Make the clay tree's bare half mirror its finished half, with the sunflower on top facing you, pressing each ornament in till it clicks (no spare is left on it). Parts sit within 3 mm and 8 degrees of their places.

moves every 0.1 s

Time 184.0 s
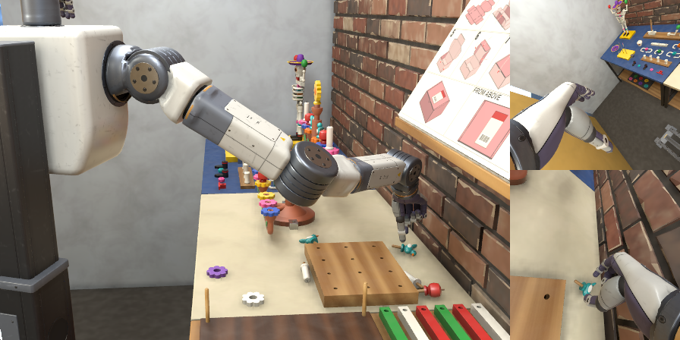C516 R594637583508599494539502592025t515519625i515575625m506543574r490540566l479539560e523576508 L359503674500600500473500404096t515512623i521394624m504394625r487393622l472396602e293502616

R500500500
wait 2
R500503500t501505499i501496499
R501507500t501515497i501486497m500500498r500500498l500500498
R501512500t501506499i501495499m500501500r500500499l500500499
R501515500500499500500t501515496i501486497m500500498r500500498l500500498
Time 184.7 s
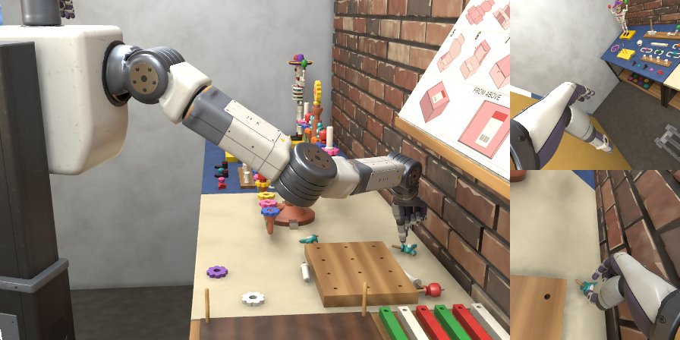C516 R594639583508599494539502592011t515529623i516566623m506543573r490540565l479539559e523577509 L359503673500600500473500404096t515512623i521394624m504394625r487393622l472396602e293502616

R501517500t500493502i499506502m500500502r500500501l500500501
R501516500
R501511500
R500506500
R500503499
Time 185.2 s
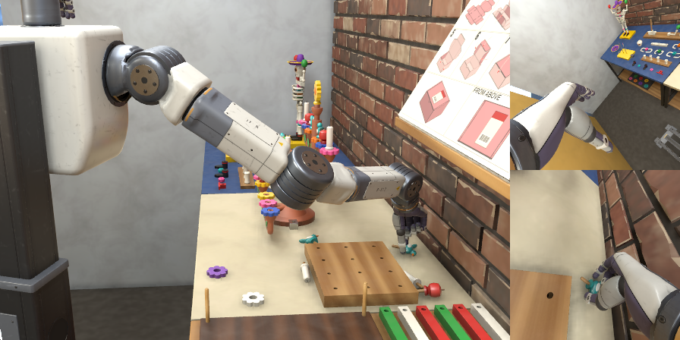C516 R594646583508599494539502592020t515522625i515571625m506543574r490540566l479539559e522579512 L359503674500600500473500404096t515512623i521394624m504394625r487393622l472396602e293502616

hold
hold
hold
R500501501t500508500i500495500
hold
R500501500i500495500
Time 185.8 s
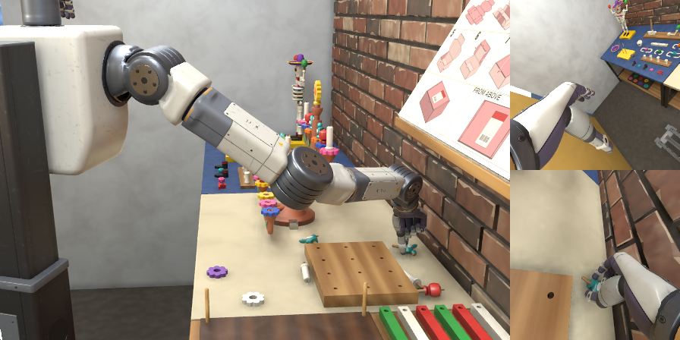C516 R594646583508599494538502592014t515527625i515568626m506543574r490540566l479539559e522579513 L359503673500600500473500404096t515512623i521394624m504394625r487393622l472396602e293502616

Rt500506500i500495500
Rt500506500i500495500
Ri500497500
Rt500505498i501495498m500500499
Rt500509497i501491497m500500497r500500497l500500498
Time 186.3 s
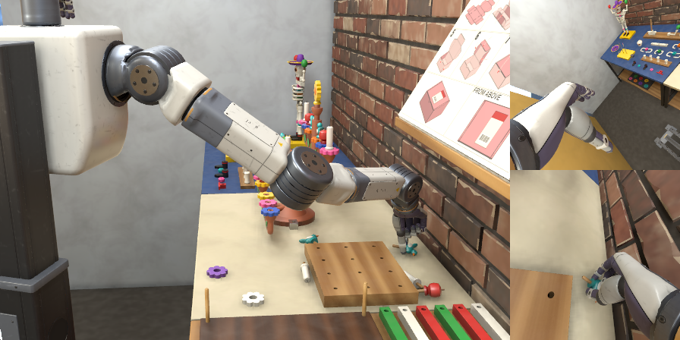C516 R594646583508599494539502592007t515532625i516565625m506543574r490540566l479539559e522579512 L359503673500600500473500404096t515512623i521394624m504394625r487393622l472396602e293502616

R500499500t500510496i501490497l501500497
R499496500t501508497i501492498m500500497r500500497
R498488499501500498500m500500497r500500497l501501498
R495479497501499495500t501508498m500500497r500500497l500500498
R489470494501498489500m500500497l500500498
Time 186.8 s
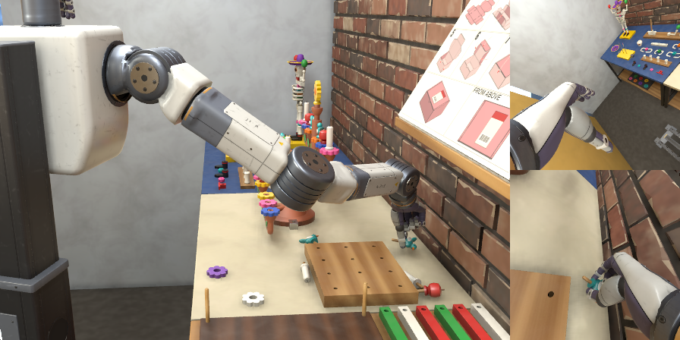C516 R593641582513599495538500593007t515532624i516564625m506544569r490540561l479540555e522578508 L359503674500600500473500404096t515512623i521394624m504394625r487393622l472396602e293502616

R482463492502497483500m500500497r500500497l500500498
R473461491503495478500
R468461491503494474500t501510498i501491498m500500497r500501498l500501498
R465464492503493472500t501512497i501489497m500500497r500501498l500501498
R464466493504493471500t501513496i501487497
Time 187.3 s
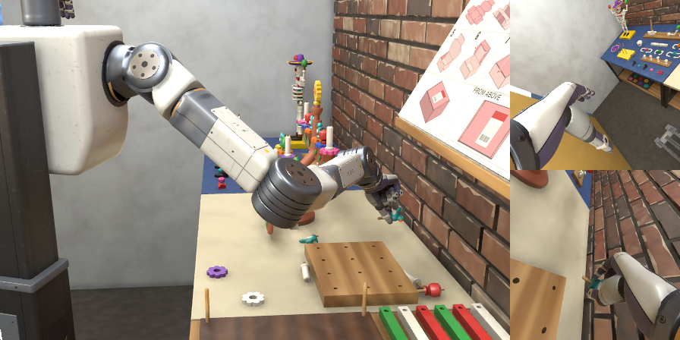C516 R581622578551586502526483595006t515532625i515564625m506544565r490541558l478541552e513577485 L359503673500600500473500404096t515512623i521394624m504394625r487393622l472396602e293502616

R464469495505491472500t501515495i502486496m500501498r499501498l500501498
R464473496505489473500t502517494i503484495
R464475498505486474500i503483494m500501499r499501499
R464478499506485476500r500502499
R465480501506484477500
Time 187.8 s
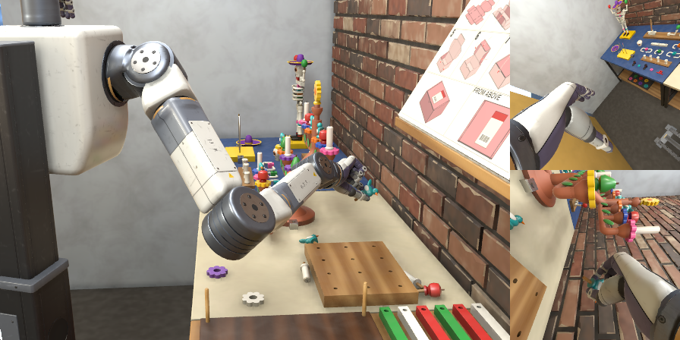C516 R564607578580556523495469595006t516533624i516563625m506545563r490542556l478542551e492586472 L359503673500600500473500404096t515512623i521394624m504394625r487393622l472396602e293502616

R466483502506483477500
R468485504506482478500
R469486504506481479500
R471487505506480481500
R472489506506478483500
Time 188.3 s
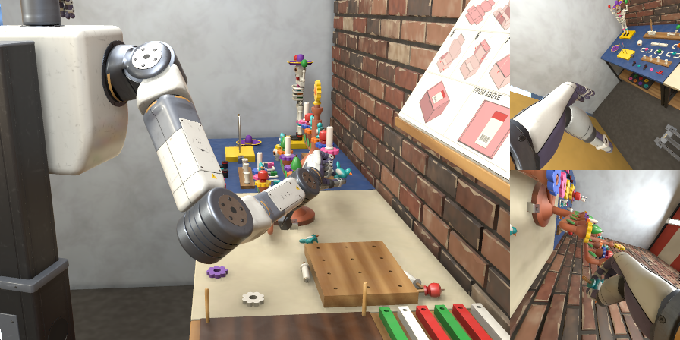C516 R549599581582522552455470584006t516533624i516563625m506545563r490543556l478542551e483584464 L359503673500600500473500404096t515512623i521394624m504394625r487393622l472396602e293502616

R474490507506477484500
R476491507506476484500
R477492508506475485500
R479494509506475485500
R482495510505475487500
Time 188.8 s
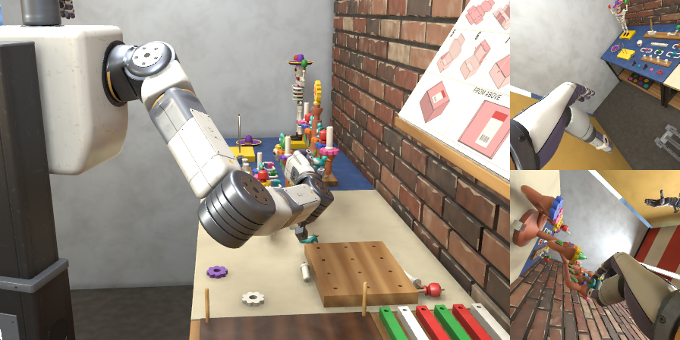C516 R536594586557497582419480555006t516533624i516563625m506545563r490543556l478542551e492577463 L359503673500600500473500404096t515512623i521394624m504394625r487393622l472396602e293502616

R485496511505474489500e537484516
R488497512504472490500t501515495i502486495
R491499512504472491500t501514496i502488496
R494500514504472492500t501516495i502486496
R496502514503472493500t501514495i502488496
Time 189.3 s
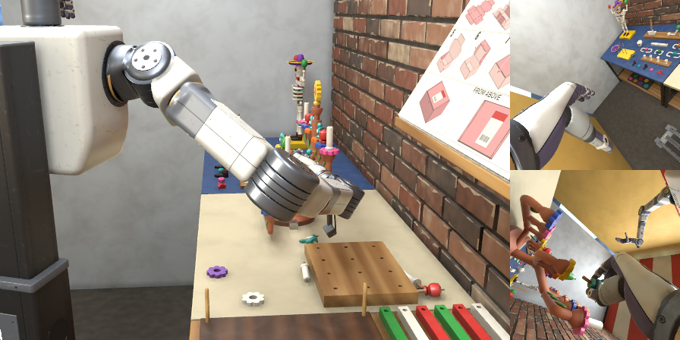C516 R529593593513485598401492512006t516533624i516563625m506545563r490543556l478542551e510570474 L359503673500600500473500404096t515512623i521394624m504394625r487393622l472396602e293502616

R499503514502473493500t501508498i501493498
R501504513502477494500t500507498
R502504509502484496500
R501502506501490497500r500500501
R500501502500495498500l500500501
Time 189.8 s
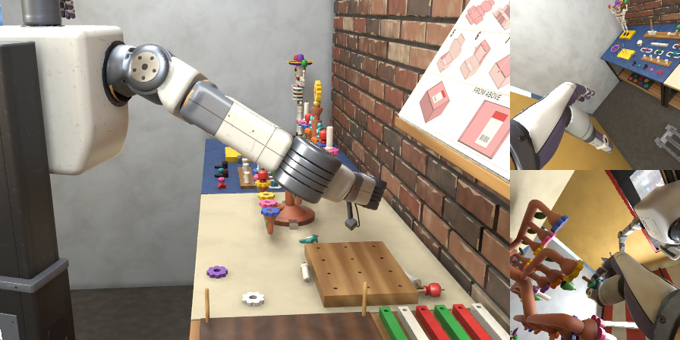C516 R529594597482482597402500482007t516532624i516564625m506545563r490543556l478542551e522569492 L360503674500600500473500404096t515512623i521394624m504394625r487393622l472396602e294502616

hold
R500501500500499500500
R500500501
hold
hold
hold
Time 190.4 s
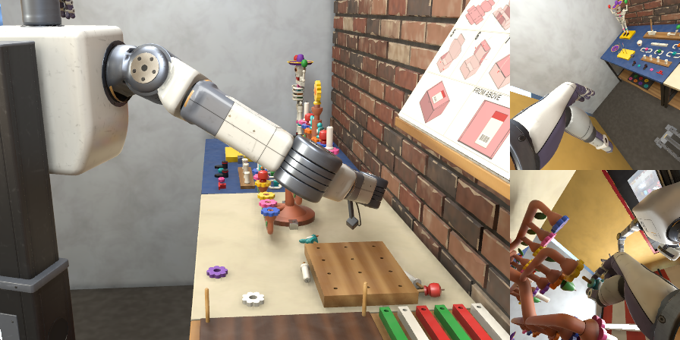C516 R529594598480482596402500480007t515532624i516564625m506545563r490543557l478542552e523569493 L359503674500600500473500404096t515512623i521394624m504394625r487393622l472396602e293502616

R500501500
R500504500500500501500
R500507500500500502500
R500510500501500503500
R500511501501500503500
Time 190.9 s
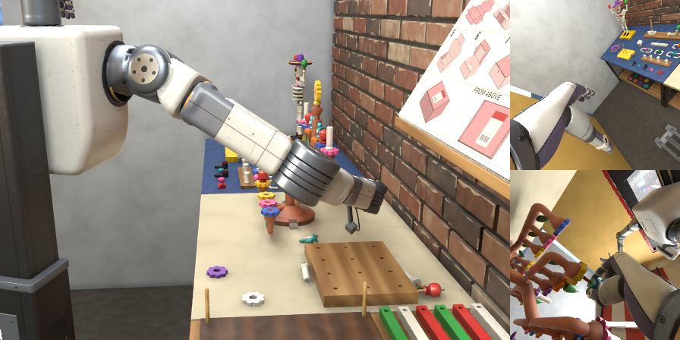C516 R529597598481481596402498480007t515532624i516564625m506545563r490543557l478542552e522571495 L359503674500600500473500404096t515512623i521394624m504394625r487393622l472396602e293502616

R500512501
R500512500500500501500
R500513500
R500511500
R500507500
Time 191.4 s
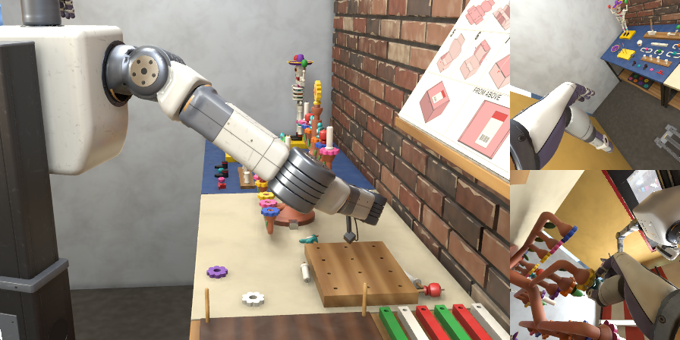C516 R529603598481480596402496480007t515532624i516564625m506545563r490543557l478542552e520575497 L359503674500600500473500404096t515512623i521394624m504394625r487393622l472396602e293502616

R500504500
hold
hold
Rt501506499i500495499
R500500500499500500500t500502500i500498500
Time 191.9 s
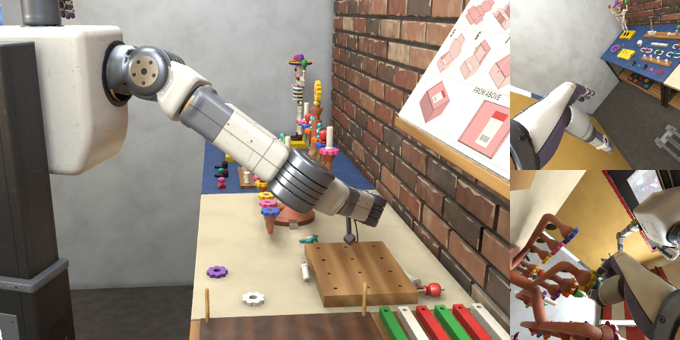C516 R529604598481481596402496480007t515532625i515564625m506545563r490543557l478542552e520576498 L359503674500600500473500404096t515512623i521394624m504394625r487393622l472396602e293502616

Rt500499500i500501500
R500500500500500500500t500497500i500503500
R500500499t500495500i500505500
R501499497t500487500i500511500m500498503r500500503l501498503
R502499491t500490500i500509500m500498507r500498506l500499503
